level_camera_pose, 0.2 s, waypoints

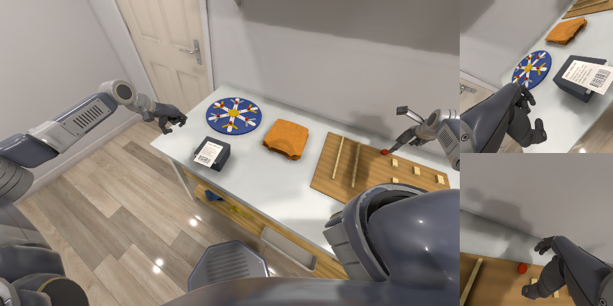R 716 508 421, 0 100 0, 80 0 60, 77, tips 15 1 124, 23 93 125, 6 93 126, -10 40 66, -21 39 60. L -225 453 461, 0 100 0, -74 0 -67, 18, tips 17 -24 106, 17 -70 108, 6 -44 74, -10 -40 66, -21 -39 60. Base. Head -12 53. Camera 585, 0 80 60, 100 0 0
R679627355500600500580500560077t500500500i500500500m500500500r500500500l500500500 L444613365500600500426500433018t500500500i500500500m500500500r500500500l500500500 B500500500 E500500

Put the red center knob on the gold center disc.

Rl499500499 L443614366500600500427500432017t500500501m499500500r500500499
